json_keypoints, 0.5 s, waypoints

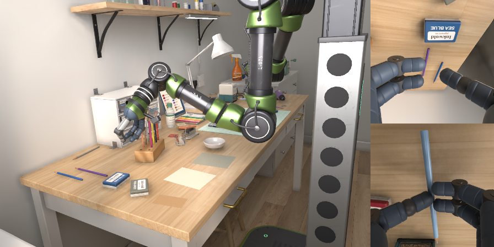R 430 -754 772, 2 -4 -100, -7 100 -4, 0, tips 0 -7 129, 12 8 131, -12 8 131. L 460 396 876, 38 18 -91, -12 98 14, 17, tips 0 17 130, 12 -16 131, -12 -17 131. Base. Camera -189 1055 1188, 51 -81 -28, -85 -52 -6
{"right": {"points": [428.4, -749.9, 891.9, 431.1, -764.1, 772.4, 429.7, -744.2, 771.6], "thumb": [0.0, -7.5, 128.9], "index": [11.5, 7.7, 130.8], "middle": [-11.5, 7.7, 130.8]}, "left": {"points": [414.2, 375.0, 985.0, 458.0, 414.3, 878.8, 462.3, 378.1, 873.6], "thumb": [0.0, 17.4, 129.6], "index": [11.5, -16.5, 130.9], "middle": [-11.5, -16.7, 130.5]}, "base": [0.0, 0.0, 0.000]}

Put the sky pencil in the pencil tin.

{"right": {"points": [455.1, -526.5, 915.3, 485.3, -555.9, 802.5, 484.6, -536.2, 798.9], "thumb": [0.0, 6.5, 118.9], "index": [11.5, -4.3, 122.9], "middle": [-11.5, -4.3, 122.8]}, "left": {"points": [414.1, 375.9, 984.7, 457.8, 415.5, 878.5, 462.2, 378.7, 873.2], "thumb": [0.0, 17.4, 129.5], "index": [11.5, -17.0, 130.8], "middle": [-11.5, -16.8, 130.4]}}
